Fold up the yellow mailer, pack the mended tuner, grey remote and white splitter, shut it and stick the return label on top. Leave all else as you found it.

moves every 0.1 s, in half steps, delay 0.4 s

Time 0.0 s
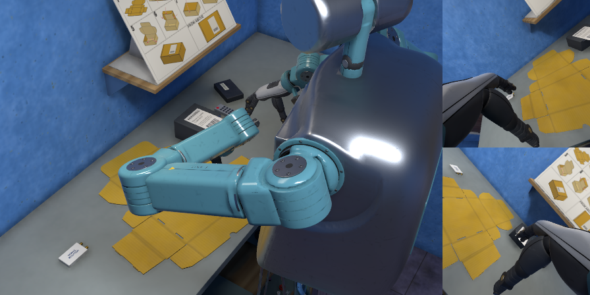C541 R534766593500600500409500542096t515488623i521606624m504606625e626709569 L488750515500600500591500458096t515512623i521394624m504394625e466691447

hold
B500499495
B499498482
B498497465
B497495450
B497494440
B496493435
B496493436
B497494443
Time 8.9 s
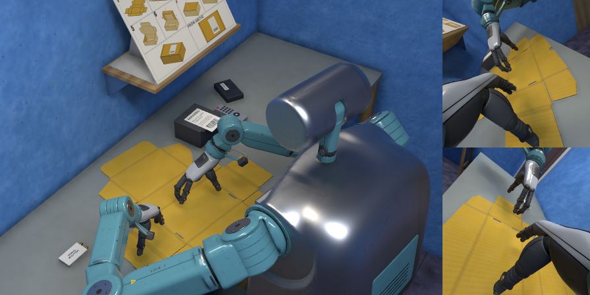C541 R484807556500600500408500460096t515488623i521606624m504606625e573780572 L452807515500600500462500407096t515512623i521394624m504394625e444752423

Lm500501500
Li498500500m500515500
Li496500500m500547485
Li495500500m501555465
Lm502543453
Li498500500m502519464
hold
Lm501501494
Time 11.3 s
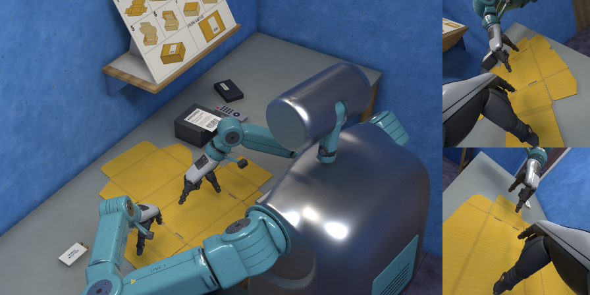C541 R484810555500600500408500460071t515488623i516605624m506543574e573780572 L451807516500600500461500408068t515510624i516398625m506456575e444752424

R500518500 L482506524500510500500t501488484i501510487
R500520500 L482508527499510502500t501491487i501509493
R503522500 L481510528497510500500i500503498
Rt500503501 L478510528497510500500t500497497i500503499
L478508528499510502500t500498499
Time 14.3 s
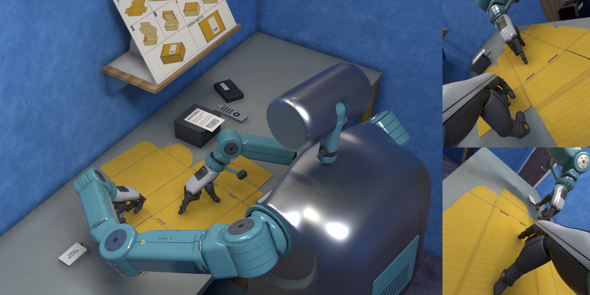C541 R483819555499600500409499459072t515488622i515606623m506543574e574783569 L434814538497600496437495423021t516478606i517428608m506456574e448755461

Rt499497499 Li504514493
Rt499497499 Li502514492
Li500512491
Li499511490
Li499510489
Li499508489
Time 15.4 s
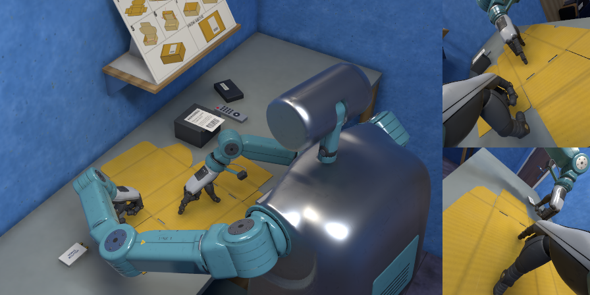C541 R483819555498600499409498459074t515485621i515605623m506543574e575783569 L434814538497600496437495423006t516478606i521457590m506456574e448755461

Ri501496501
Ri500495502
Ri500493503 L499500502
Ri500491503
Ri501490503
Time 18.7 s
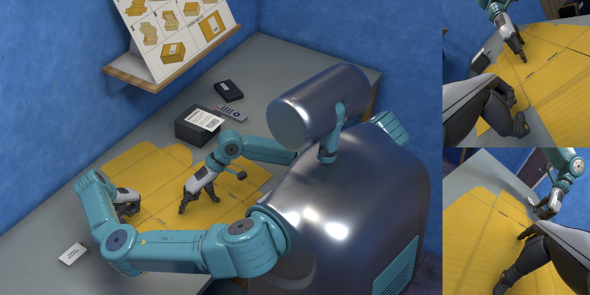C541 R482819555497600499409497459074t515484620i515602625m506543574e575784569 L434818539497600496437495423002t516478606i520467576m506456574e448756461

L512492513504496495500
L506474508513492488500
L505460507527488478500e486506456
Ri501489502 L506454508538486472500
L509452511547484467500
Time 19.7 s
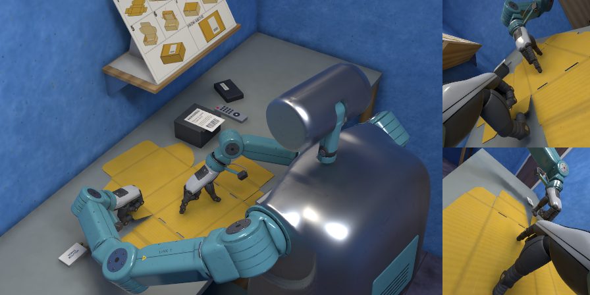C541 R483818555496600499409496460074t515482619i516599625m506543574e575784569 L439812544517595527449532420003t516480607i520467576m506456574e449763455

L555514556475500510500
L555536559463500518500e494466564
L546542554462498520500
L535548542462498520500
L525558530466500518500
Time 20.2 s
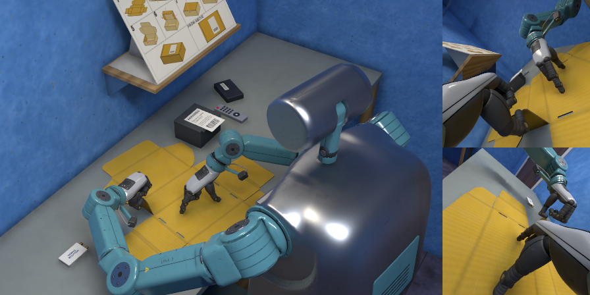C541 R483818555496600499409496460074t514483619i515600625m506543574e576784569 L447804553520589541460546421000t517475604i520467576m506456574e452768450

L516558522470500516500
L508540509482500511500
hold
hold
hold
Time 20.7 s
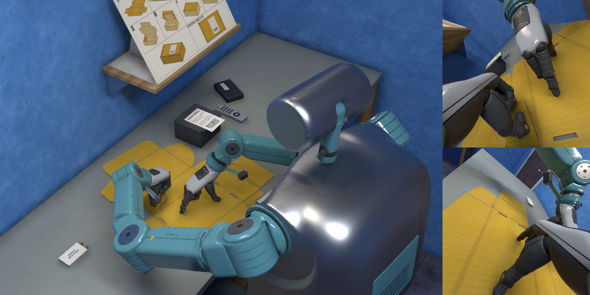C541 R483818555496600499409496459074t515482619i515600625m506543574e576784569 L456818563505600508456510411002t516478606i520467576m506456574e453761469

hold
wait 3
L503472500503512497500
L507436498505522494500
L505404483508522494500
L501400459508516494500e457464446
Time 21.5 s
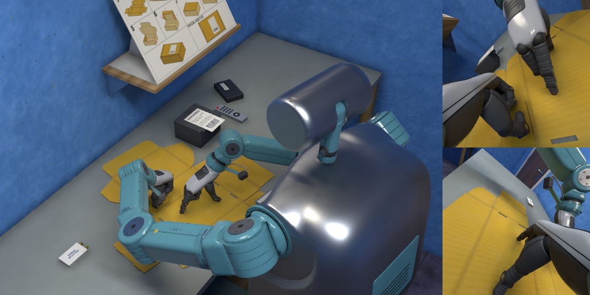C541 R483818555496600499409496459074t514482619i515599625m506543574e576784569 L457821564501600503455503411001t516478605i520467576m506456574e456760473

L496426422505510497500
L494462394501506498500
L497492378498504499500
L502508377496504499500
L510526379493506502500
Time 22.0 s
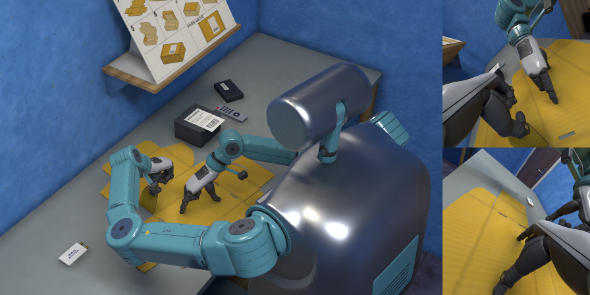C541 R483818555496600499409496459074t515482619i515599625m506543574e576784569 L458801558505600508443510418002t516478606i520467576m506456574e450755468

L521542385489506506500
L531556394488506508500
L536566407485506508500
L534576431489506506500e509506460
L527578460492504503500
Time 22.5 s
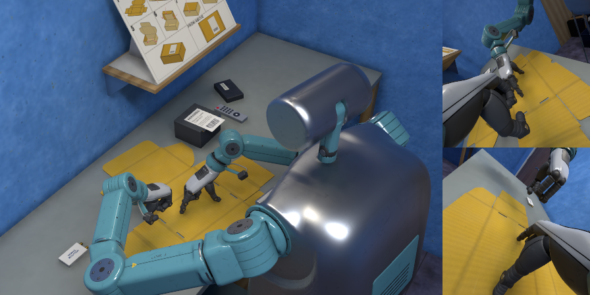C541 R483818555496600498409496459074t515482619i515599625m506543574e576784569 L460802527503600506439506421002t516478606i520467576m506456574e443753438

L516564485496502502500
L511546502
L512526513
L515508519
L512492513505498494500
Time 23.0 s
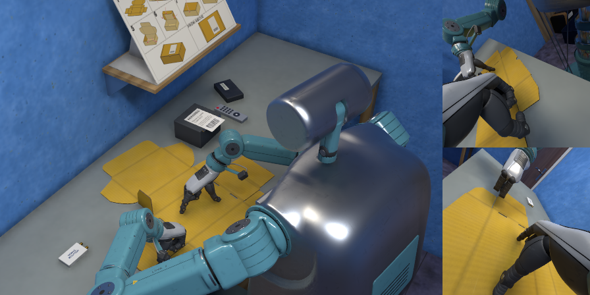C541 R483818555496600499409496459074t515482619i515599625m506543574e576784569 L468820508497600496436495423002t516478606i520467576m506456574e445755424

Ri502491502 L506474508513498488500
L503460505525496477500
L506452508536496471500
Rt501501501 L509452511546494463500
L511452515550494461500
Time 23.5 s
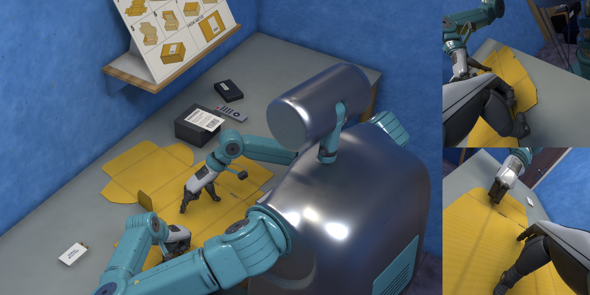C541 R483818555496600499409496459073t514482619i515599626m506543574e576784569 L471822510499600499436498423003t516479607i520467576m506456574e446758426

L516458522542492467500
L525464530530492478500
Rt502502500i502493501 L535478542511494494500
L544494549493498505500
L553514555477500514500e470486577
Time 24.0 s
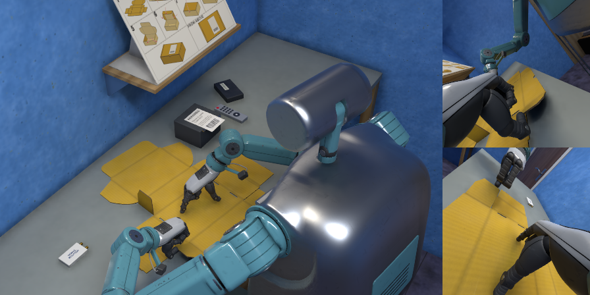C541 R483818555496600499409496459073t514482620i515598626m506543574e576784569 L474810513525591533446542427003t517479606i520467576m506456574e450758414

Rt502501501 L555534556466502521500
L547538552465500525500
Ri501492502 L537548543466498526500
L525556532470498525500
L514558520474498520500
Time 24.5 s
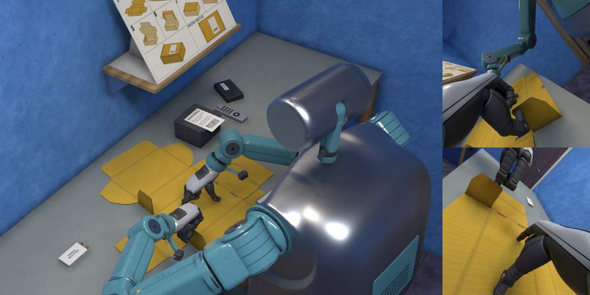C541 R483818555496600499409496460073t515483619i516598625m506543574e576784569 L484807524522592531447538424001t517477606i520467576m506456574e449760421

L505538510484500512500
hold
hold
L499506502
hold
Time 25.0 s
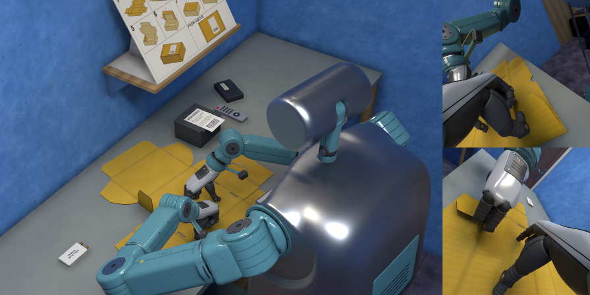C541 R483818555496600499409496459073t515483620i516598626m506543574e576784569 L491820532503600504443505418002t516478606i520466576m506456574e447762445

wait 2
L500472503503496497500
L499434504505494494500
L480402501508496494500
Ri502493501 L456398493508500494500
L426428475
L403466455501504498500
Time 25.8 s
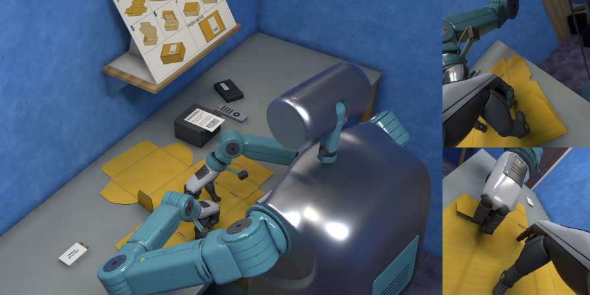C541 R483818555496600499409496459073t515483620i515598626m506543574e576784569 L491819532502600503443504418002t517478606i520467576m506456574e447761446

Ri501493502 L390490444497506500500
Rt500501501i501492502 L386502443497506500500
L387520447495508503500e500482455
L392538451492510506500e500490476
L398556456488514511500
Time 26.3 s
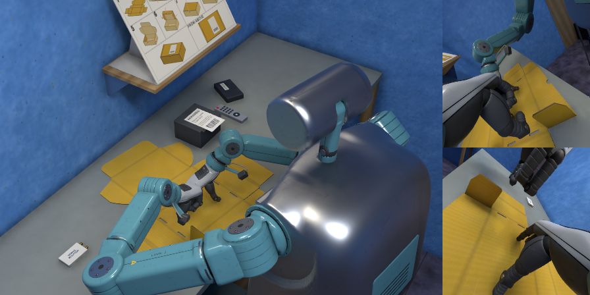C541 R483818555496600499409496459073t515483620i516598625m506543574e576784569 L478799527505600508444510418002t517478606i520467576m506456574e442751435

L408570462487518512500
L430580476488516511500
Rt501502500 L457580489492510506500
L483568498496504505500
L499548507497502503500
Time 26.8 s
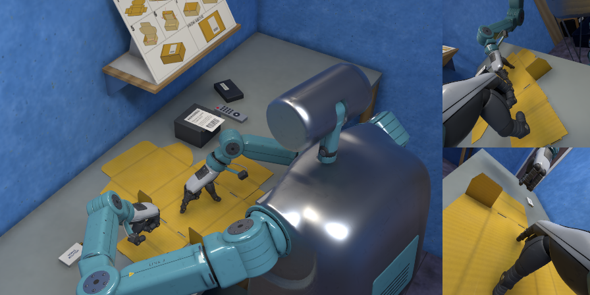C541 R483818555496600499409496459073t514482620i515598626m506543574e576784569 L449805512502600502437503422002t517478606i520467576m506456574e443748426

Ri502493501 L511526515
L515510519
R506522500 L515508516
L514504512501500498500
L512490511505500494500
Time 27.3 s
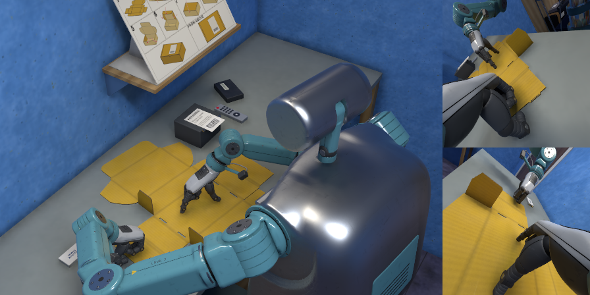C541 R483818555496600499409496459073t515483619i515598626m506543574e576784569 L439823509497600496431495428002t517478606i520467576m506456574e444754432

Ri502492502 L512474511509500489500
L511460512519500482500e499492486
L512450513527500476500
L512444516531500471500
Ri502496501 L515444519533502468500
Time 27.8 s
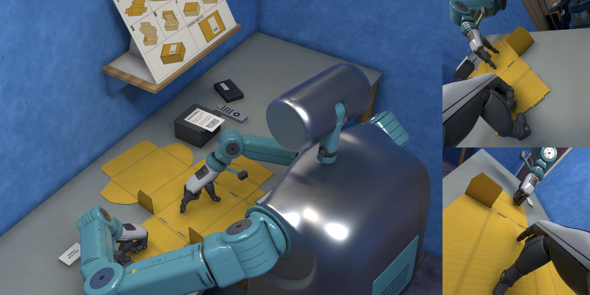C541 R483818555496600499409495459072t515483619i515598625m506543574e576784569 L441823511497600497431495428004t517481608i520467576m506456574e444755433

L521446524535502466500
Ri502497501 L524450527532500467500
Ri502498500 L523454528527500473500
L523458528520500480500
L529464531508500491500
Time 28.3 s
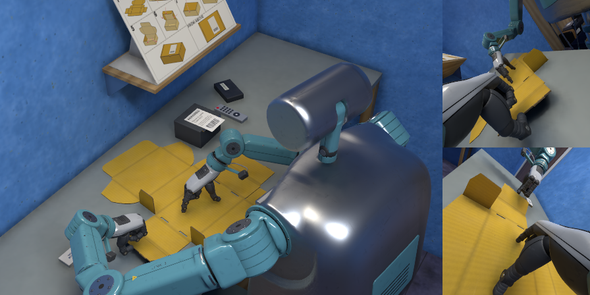C541 R483818555495600499409495460070t515484620i515594626m506543574e576784569 L444810514517597519433526430004t517480607i520467576m506456574e445755428

Ri503498501 L532468533497500503500
L534472537488500511500e486474519
L532476536484500515500
L519486524488500511500
Rt499500500 L506496508
